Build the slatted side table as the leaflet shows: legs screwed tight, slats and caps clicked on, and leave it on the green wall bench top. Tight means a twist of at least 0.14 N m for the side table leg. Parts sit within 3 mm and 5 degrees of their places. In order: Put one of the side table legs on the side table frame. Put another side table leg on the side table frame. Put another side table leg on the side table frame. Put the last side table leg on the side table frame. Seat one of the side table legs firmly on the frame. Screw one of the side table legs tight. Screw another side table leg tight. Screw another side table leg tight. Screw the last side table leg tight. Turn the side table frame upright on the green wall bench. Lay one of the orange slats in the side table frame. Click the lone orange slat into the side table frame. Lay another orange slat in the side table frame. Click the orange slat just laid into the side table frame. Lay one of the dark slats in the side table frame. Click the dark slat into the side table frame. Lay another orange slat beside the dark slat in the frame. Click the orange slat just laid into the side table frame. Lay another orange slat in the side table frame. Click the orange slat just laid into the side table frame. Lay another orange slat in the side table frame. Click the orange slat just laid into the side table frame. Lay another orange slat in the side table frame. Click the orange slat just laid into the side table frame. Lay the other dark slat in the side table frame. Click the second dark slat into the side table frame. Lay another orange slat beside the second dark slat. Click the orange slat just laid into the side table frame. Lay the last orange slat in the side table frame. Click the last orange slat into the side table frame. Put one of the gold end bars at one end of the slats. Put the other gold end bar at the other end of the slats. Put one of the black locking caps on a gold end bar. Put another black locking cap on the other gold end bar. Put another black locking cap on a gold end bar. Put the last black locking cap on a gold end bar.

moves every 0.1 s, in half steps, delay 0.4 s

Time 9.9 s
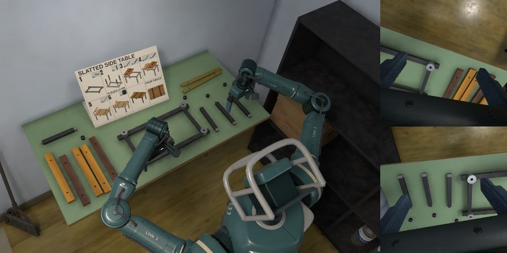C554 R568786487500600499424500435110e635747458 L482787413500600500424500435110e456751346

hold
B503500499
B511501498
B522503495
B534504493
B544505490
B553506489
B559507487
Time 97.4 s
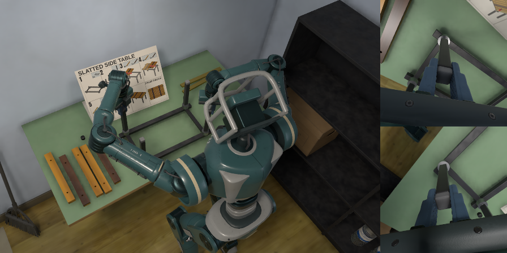C554 R538805490500600500401500512019e605758521 L439806486499600500566500575020e436747411

R500502500499618501500 L500500500499618499500e500504503
R500500500500618500500 L500500500499618499500
R500500500500620500500e503482497 L500500500499620499500
R500502500500618500500 L500500500499618499500
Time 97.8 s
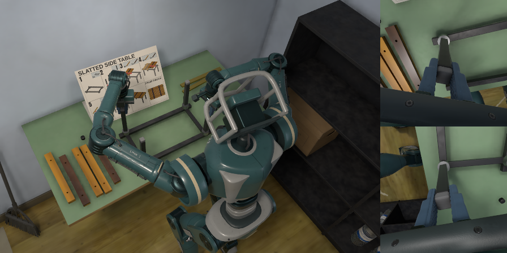C554 R538805490501600500445500583019e606755521 L440806485500600501600500499020e436750411

R500502500500620500500 L500500500499620499500
R500502500500620500500 L500500500499620499500
R500502500500618500500e506484497 L500500500499618499500
R500502500500618500500 L500500500499618499500
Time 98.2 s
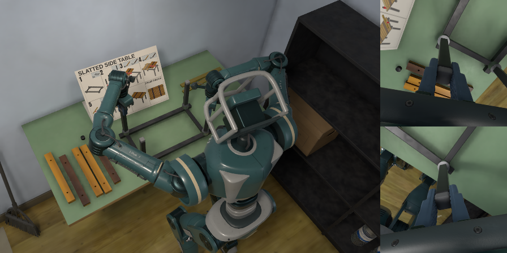C554 R538805490501600500526500596019e606753520 L440806485500600500565500424020e435751411

R500502500500618500500 L500500500499618499500e501500504
R500502500500620500500 L500500500499620499500
R501502501500620500500 L500500500499620499500
R501502501500616500500 L500500500499616499500
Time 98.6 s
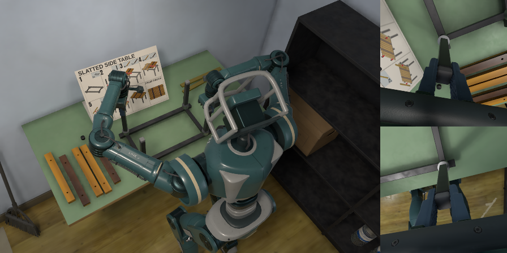C554 R538805490500600500590500543019e607750520 L440806485500600500484500401020e435753411

R501502501500580500500e501484496 L500500500499580499500
R500502500500536500500 L500500500499536499500
hold
hold
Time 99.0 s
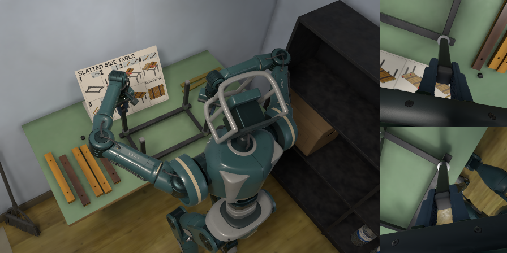C554 R538805490500600500592500460019e607748519 L440806485500600500415500447020e435754411

R501502501500498500512 L501500501497498500512
hold
L500500500499500499500
hold
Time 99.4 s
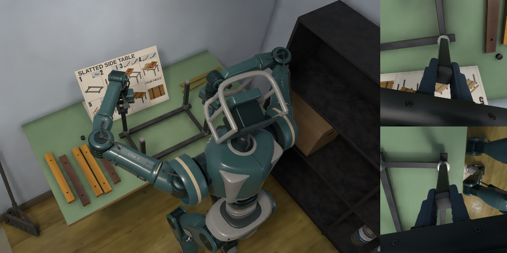C554 R538805490500600500571500430019e607745518 L440806485500600500402500481020e435755411

R497498500500496500500 L500500500500496500500
R499498501500462500500 L501500501500462500500
R500500500500416500500 L501500501500416500500
R500500500501388501500 L500500500500388500500
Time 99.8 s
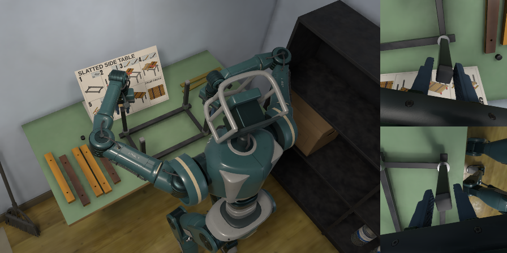C554 R538806490500600500571500430031e607745518 L440806485500600499402500480032e435755411

R500500500501382501500 L500500500499382501500e503488500
R500500500500380500500 L500500500499380501500
R500500500500380500500e499508501 L500500500500380500500
R500500500500382500500 L500500500500382500500
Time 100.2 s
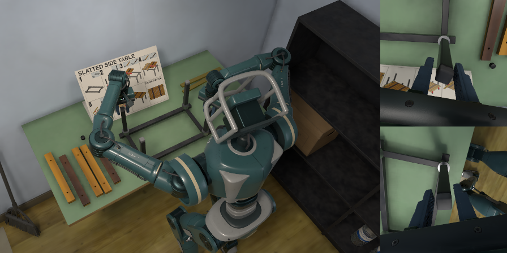C554 R538805490500600500588500453031e607747519 L440806486500600500411500454032e435755411

R500500500500382500500 L500500500500382500500
R500500500500380500500 L500500500500380500500
R500500500501382501500 L500500500500382500500
R500500500501380501500 L500500500499380501500e503486500
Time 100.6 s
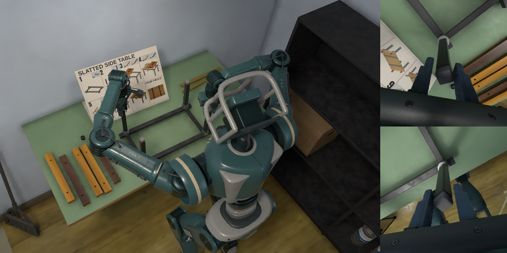C554 R538805490500600500593500536031e607750519 L440806486500600500477500403032e435753411

R500500500500382500500 L500500500499382501500
R500500500500382500500 L500500500500382503500
R499502499500380500500e499508501 L500502500500380500500
R499500499500380500500 L500500500500380500500
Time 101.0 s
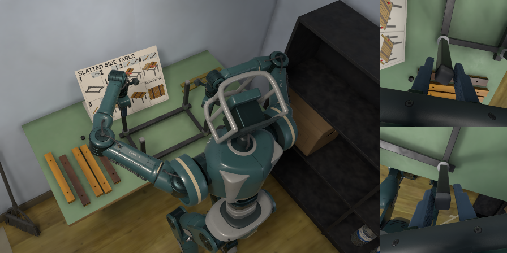C554 R538805490500600500534500594031e607753520 L440806486501600500558500419032e435752411

R500500500500382500500 L500498500500382500500
R500500500500382500500 L500498500499382501500e504484501
R501500501500380500500 L499500499499380501500
R500500500501382501500 L500500500499382501500
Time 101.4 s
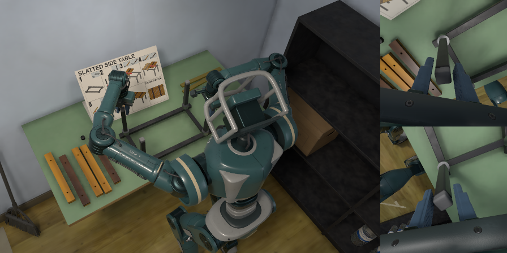C554 R538806490500600500451500587031e606756521 L440806486500600500600500491032e436750411

R500502500501380501500e500506500 L500500500499380501500
R500500500501380499500 L500500500501380501500
R500498500501384499500 L500500500501384501500
R500500500500420500500 L500500500500420500500
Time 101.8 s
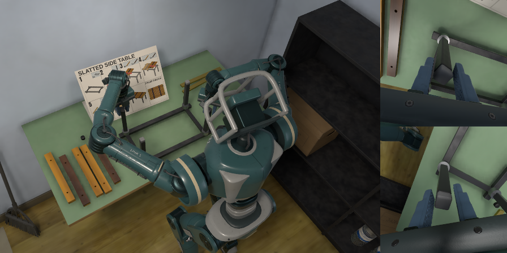C554 R538805490500600500402500521031e606758521 L440806486500600500572500569032e436748411

R500502500500464500500 L500500500500464500500
hold
R500498500500500500500 L499500499500500500500
hold
